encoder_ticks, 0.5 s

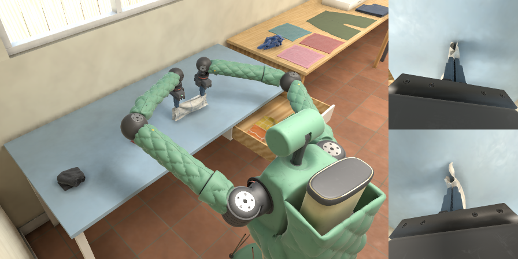R joints 97 30 -87 82 -88 94 135, 914 -116 917, 6 0 -100, -99 -11 -6, 2. L joints 110 27 -108 84 106 -82 -30, 893 76 917, 5 0 -100, 99 11 5, 2. Torso joints 460. Base. Camera -439 757 2031, 64 -39 -66, -52 -85 -1
3151,2391,1056,2976,1045,3123,3588,2,3305,2352,822,2999,3257,1118,1703,2,460,0,0,2048

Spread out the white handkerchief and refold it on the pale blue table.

3132,2467,1050,3140,955,3036,3675,1,3321,2393,794,3153,3135,1201,1835,0,462,0,0,2048
